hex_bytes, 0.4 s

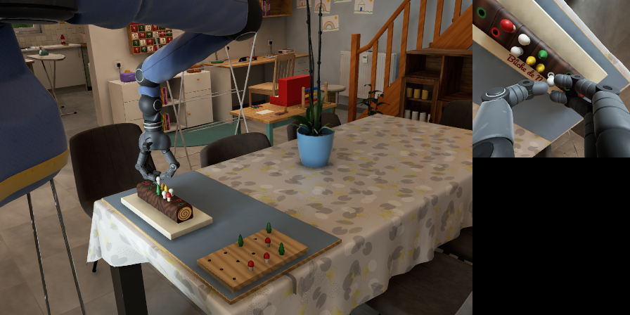R -292 546 1351, 0 100 0, -96 0 27, 4, tips 0 -16 159, 15 13 161, -15 8 159. Camera 670, -1 34 94, 100 4 0

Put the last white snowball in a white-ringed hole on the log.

7F680386C8008007FFFFF800800800800800800800800800
